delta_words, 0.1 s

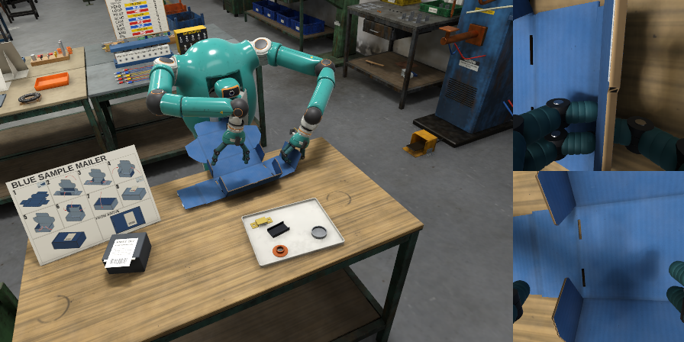R -162 791 1151, -25 97 1, 89 23 39, 118, tips 0 -68 146, 12 67 147, -12 67 147. L 79 896 1261, -44 89 -12, 81 46 36, 0, tips 0 8 128, 12 -7 132, -12 -8 127. Base. Camera 1739, -4 59 80, 100 7 0

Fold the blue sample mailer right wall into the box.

R right 29 up 2 away 2 ccw 1 tipright 4 open 1t500500500i500500500m500500500 L right 27 down 2 away 8 tipaway 0t500487491i500521485m500507496
